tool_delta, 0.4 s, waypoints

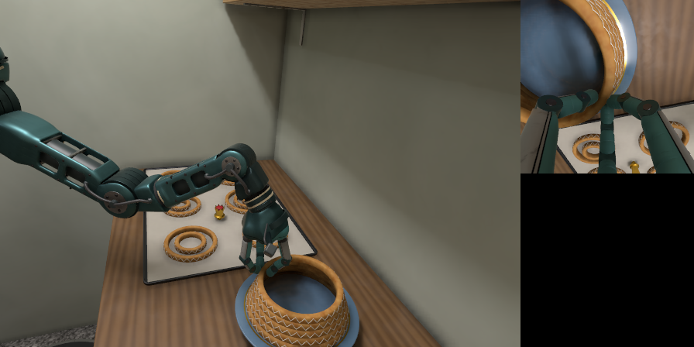R 33 477 528, -1 100 1, -91 -1 42, 9, tips 0 -23 152, 7 4 151, -7 4 150. Base. Camera 583, 3 43 90, 100 -7 0

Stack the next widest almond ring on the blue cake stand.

R500500500500500500520t500493500i513507501m489506502 B500500500
